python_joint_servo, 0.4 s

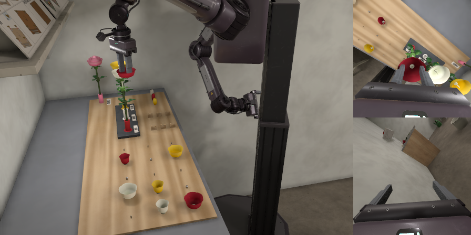R joints 37 14 -142 82 -79 14 -166, -102 -290 833, -82 -55 -18, -21 57 -79, 110. L joints 127 35 -121 110 -73 25 33, 456 158 1152, 0 0 -100, 80 -60 0, 40. Torso joints 851. Base. Camera 13 1258 1552, 20 -86 -46, -98 -21 -4
right.servo_j([0.643, 0.238, -2.474, 1.434, -1.375, 0.240, -2.905])
right.gripper.move(0.110)
left.servo_j([2.222, 0.618, -2.110, 1.916, -1.268, 0.442, 0.576])
left.gripper.move(0.040)
torso.move(0.851)
base.move(0.000, 0.000, 0.000)

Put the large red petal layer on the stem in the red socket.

left.servo_j([2.223, 0.624, -2.119, 1.903, -1.271, 0.443, 0.555])
left.gripper.move(0.041)
